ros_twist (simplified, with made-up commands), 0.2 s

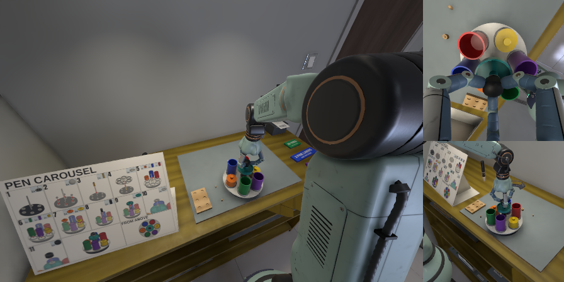R 398 -137 165, 0 1 -100, -99 11 0, 27, tips 0 -22 132, 18 11 132, -19 9 131. Base. Camera 51 178 649, 72 -30 -62, -38 -93 0

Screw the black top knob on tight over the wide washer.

twist: {linear: {x: 0.004, y: -0.001, z: 0.000}, angular: {x: -0.03, y: 0.02, z: -0.14}}
gripper: {position: 0.012}
thumb: {thumb_x: 0.000, thumb_y: 0.000, thumb_z: 0.000}
index: {index_x: 0.000, index_y: 0.000, index_z: 0.000}
middle: {middle_x: 0.000, middle_y: 0.000, middle_z: 0.000}
cmd_vel: {linear: {x: 0.000, y: 0.000}, angular: {z: 0.00}}
